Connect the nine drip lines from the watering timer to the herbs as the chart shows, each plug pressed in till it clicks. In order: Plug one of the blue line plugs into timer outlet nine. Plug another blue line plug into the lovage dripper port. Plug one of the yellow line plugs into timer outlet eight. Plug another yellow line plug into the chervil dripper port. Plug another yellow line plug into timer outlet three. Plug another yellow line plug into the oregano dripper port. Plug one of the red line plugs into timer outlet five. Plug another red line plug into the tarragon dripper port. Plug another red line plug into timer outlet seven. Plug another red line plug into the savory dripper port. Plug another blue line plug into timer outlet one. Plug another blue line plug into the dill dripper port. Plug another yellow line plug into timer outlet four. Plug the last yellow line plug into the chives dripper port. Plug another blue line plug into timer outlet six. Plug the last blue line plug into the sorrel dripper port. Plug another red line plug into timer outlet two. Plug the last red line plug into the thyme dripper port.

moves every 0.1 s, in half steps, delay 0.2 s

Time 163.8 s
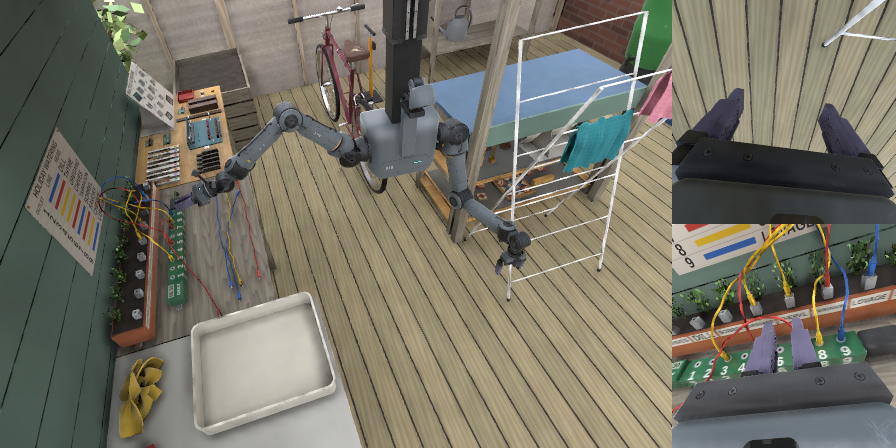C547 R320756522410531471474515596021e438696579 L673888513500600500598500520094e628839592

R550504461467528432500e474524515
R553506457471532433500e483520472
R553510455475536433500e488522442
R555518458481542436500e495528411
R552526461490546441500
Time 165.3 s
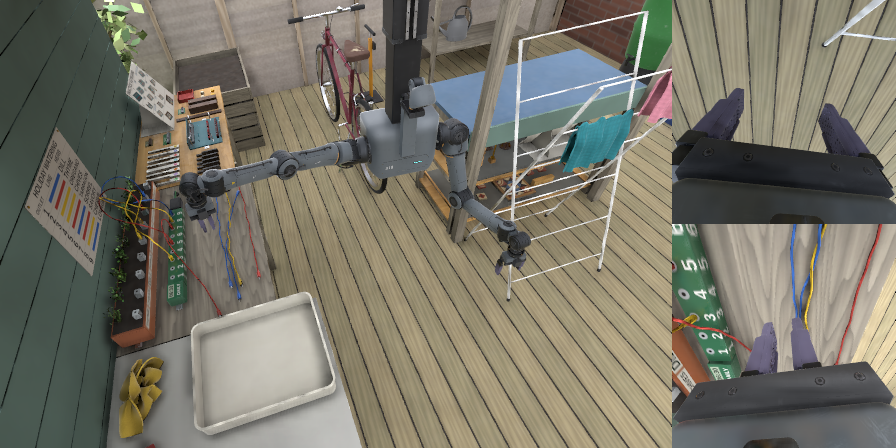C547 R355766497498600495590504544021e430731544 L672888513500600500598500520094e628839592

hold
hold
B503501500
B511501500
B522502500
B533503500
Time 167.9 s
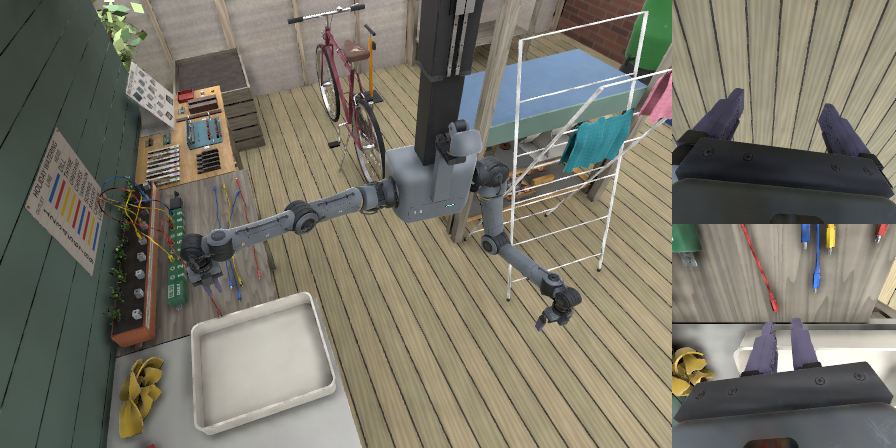C547 R376766424499600495590503544021e451732472 L694888440500600500598500520094e649839519

hold
hold
R498520496e504494500
R495540493e502492502
R493546491e498502502
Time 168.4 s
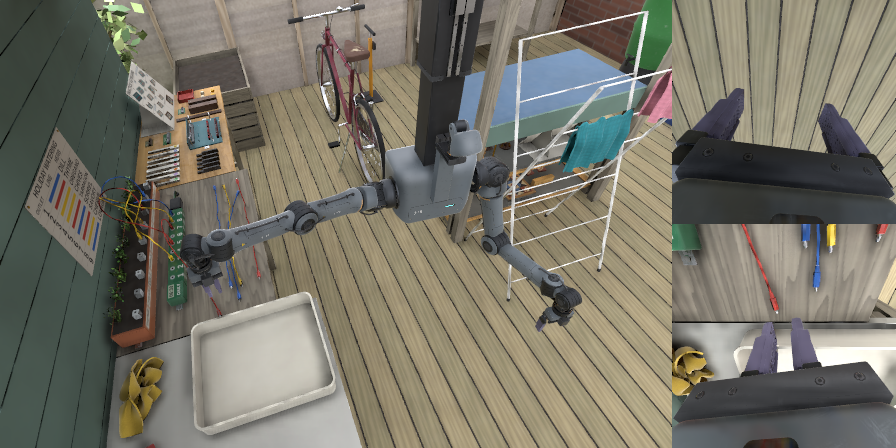C547 R376767424499600495590504544021e451731472 L694888440500600500598500520094e649839518

R493542493
R496526496
R498508498
hold
hold
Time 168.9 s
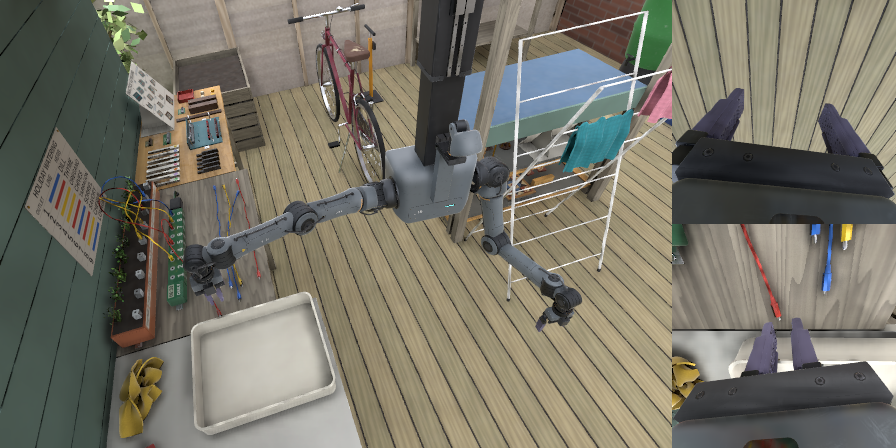C547 R375776422499600495590503544021e450732472 L694888440500600500598500520094e649839518

R496512502500498500500
R492526501500496500500
R486542501500492500500
R482554500500490500500
R482556500500492500500
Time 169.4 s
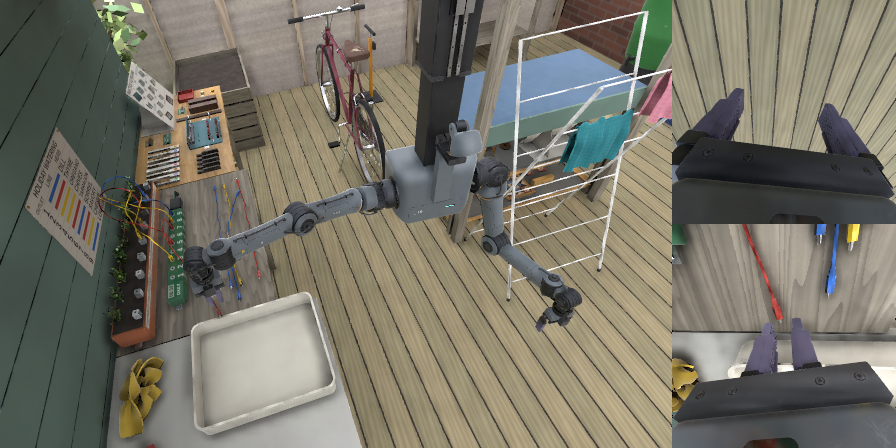C547 R373780422499600495589503546021e449735472 L694888440500600500598500520094e649839518

R488550499500494500500
R494536499
R498526498e497492506
R498516498e499490508
R498510498e502498504
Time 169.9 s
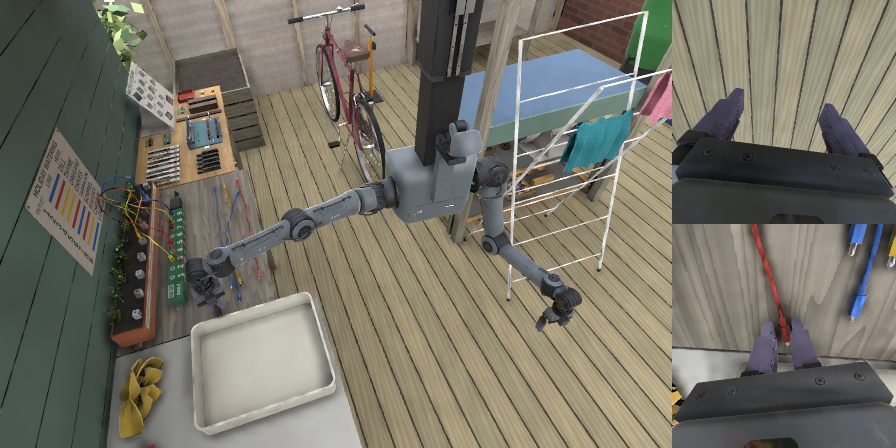C547 R370793422499600495586503551021e447741473 L694888440500600500598500520094e649839518

Re500504500
hold
hold
R500500500500500500479
hold
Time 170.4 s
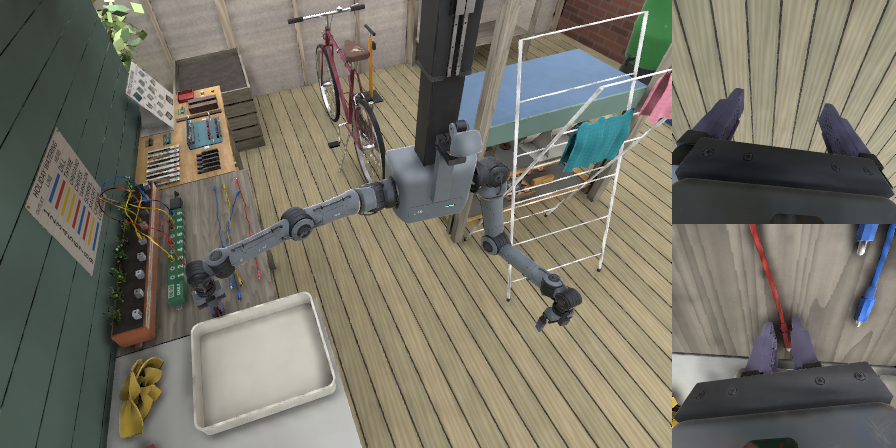C547 R370795422499600495586503551021e446741473 L694888440500600500598500520094e649839518

hold
hold
hold
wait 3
R500490502
R500480502500498502500
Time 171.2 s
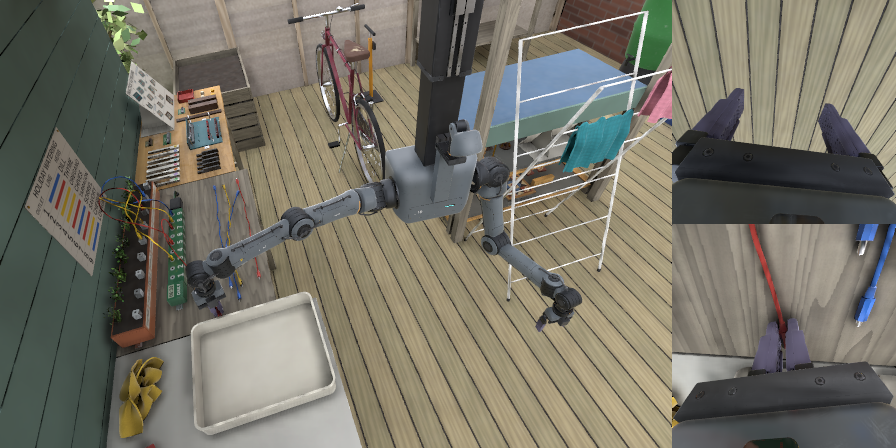C547 R370795422499600495586503551011e446741473 L694888440500600500598500520094e649839518

R496464504497494508500
R487450505497486514500
R471440507495472528500
R455438509494462542500
R444434512491454549500
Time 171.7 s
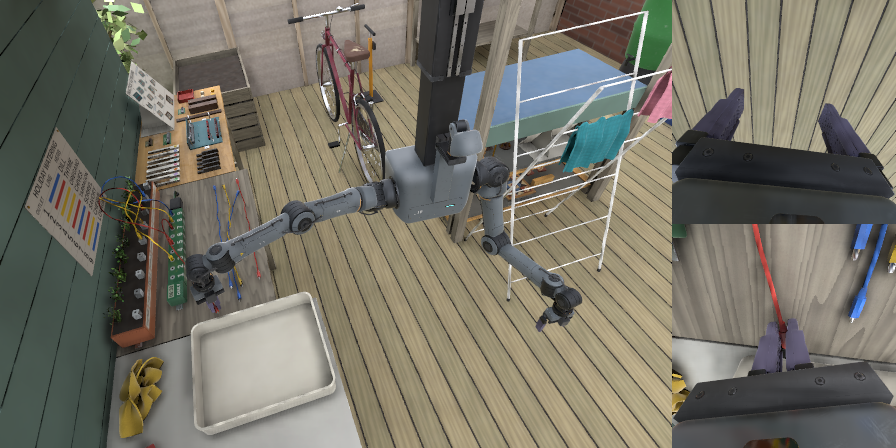C547 R368786423492599492580511558011e449728476 L694888440500600500598500520094e649839518

R440434514490448555500
R438434514492446557500
R440432512496448558500
R440432512504456561500
R440430512513464564500
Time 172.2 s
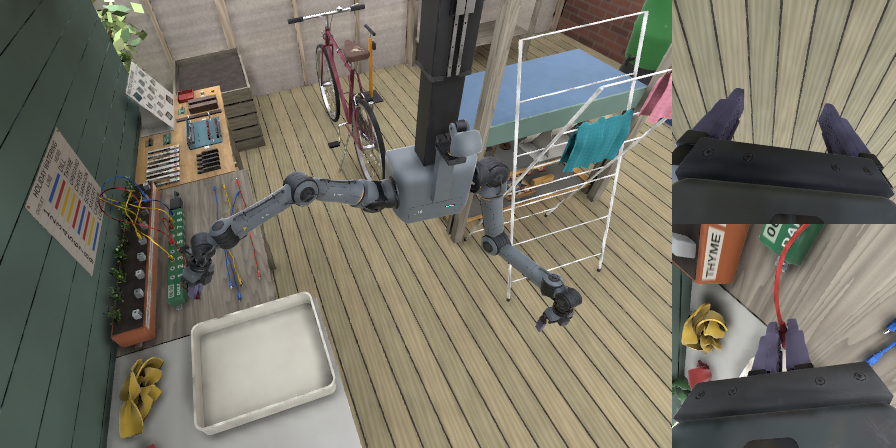C547 R350766427451581469524548585011e454708490 L694888440500600500598500520094e649839518

R440430516525474567500
R440428518531482570500
R440428516531486570500
R440432512529488567500
R439446506526490557500
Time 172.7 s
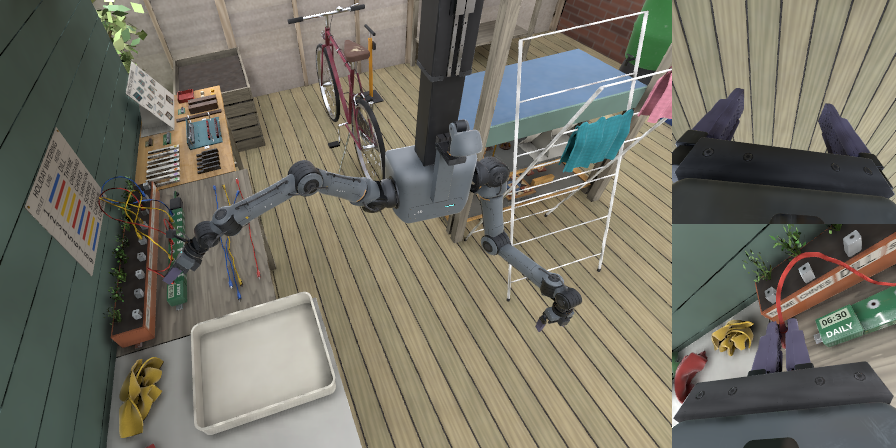C547 R334746431418546467476525594011e460704487 L694888440500600500598500520094e649839518

R440460496519492544500
R451478491511494527500
R467494488
R485502492500500504500
R496502500500500502500
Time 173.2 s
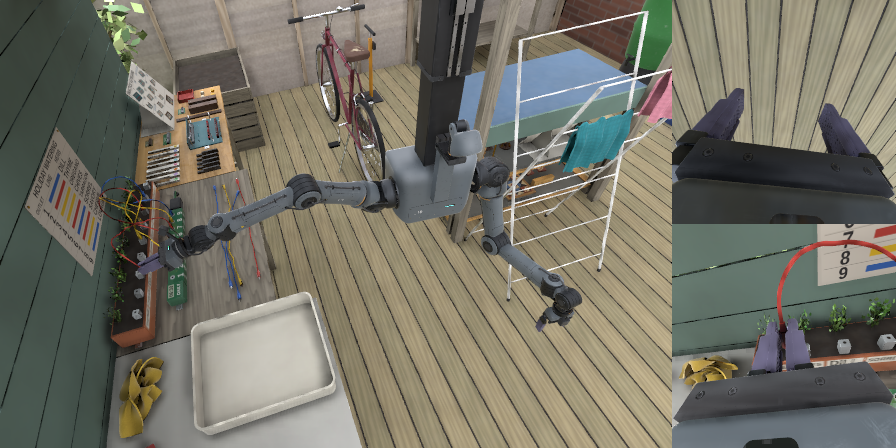C547 R320737430408521466465500594011e454714482 L694888440500600500598500520094e649839518

R500500500
hold
hold
B497500500
B489499500
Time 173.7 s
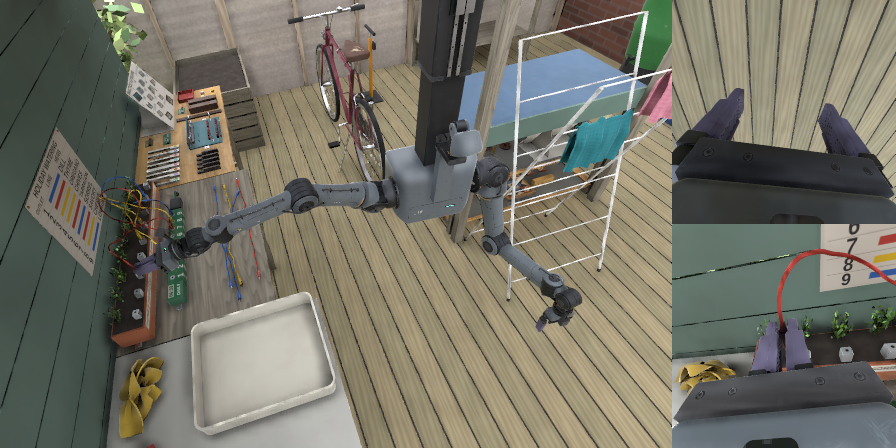C547 R319737429408520466465500594011e453715481 L694888440500600500598500520094e649839518

B479498500
B468497500
B459497500
B451496500
B444495499
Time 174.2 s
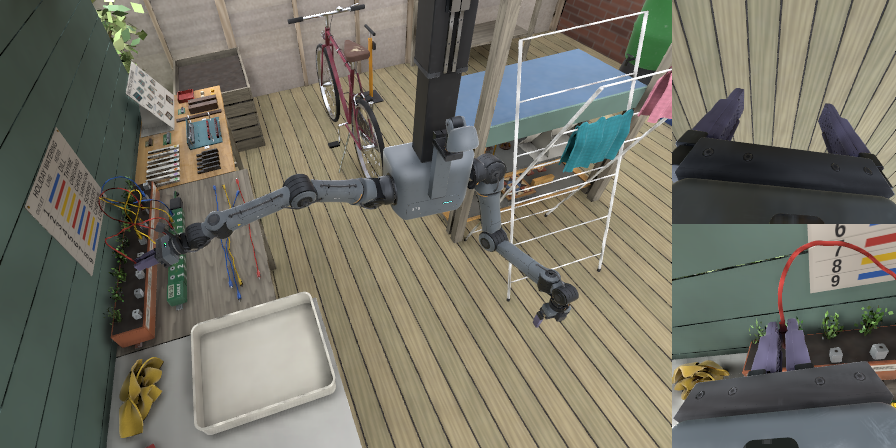C547 R315737442408520466465500594011e450715494 L690888452500600500598500520094e646839531

B439494499
B437494500
B435494500
B435494500
B437495500
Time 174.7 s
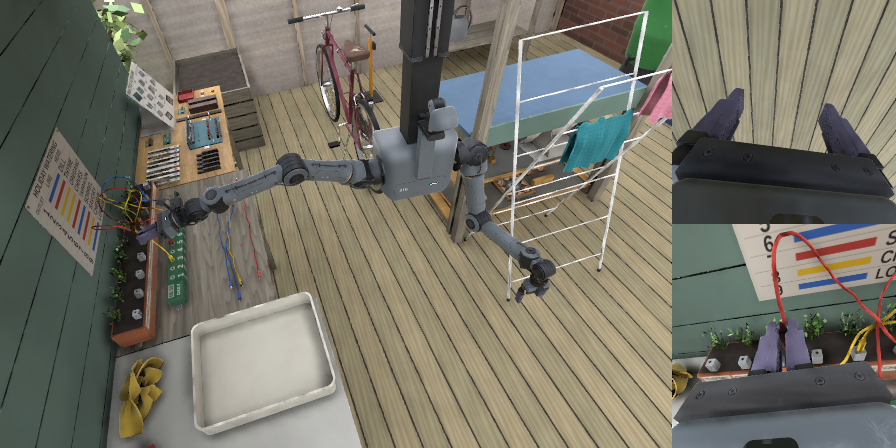C547 R306737472408520466465500594011e440715527 L681888482500600500598500519094e636839564

B441495499
B446495499
B453496500
B461496500
B470497500
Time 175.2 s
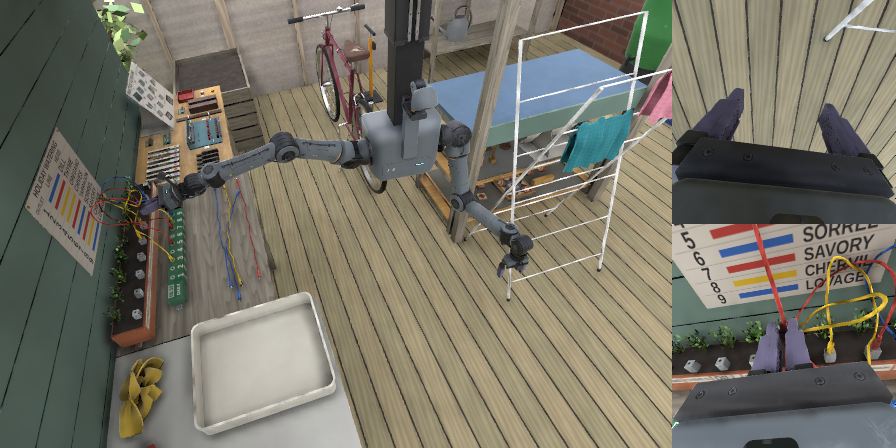C547 R297737505408520466465500594011e431715558 L672888514500600500598500519094e627839594

B484499500
hold
B501500493
B501500477
B500500460
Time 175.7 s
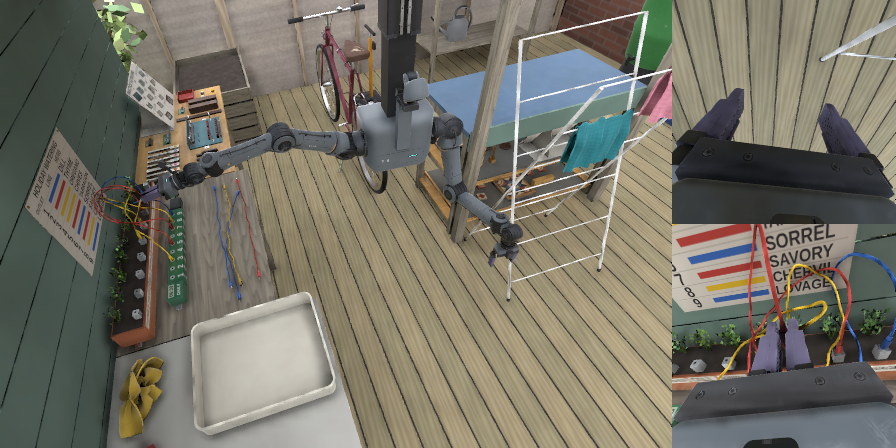C547 R294737515408520466466500594011e428715567 L669888524500600500598500519094e625839602

B499500450
B499500450
B500500461
B500500479
hold
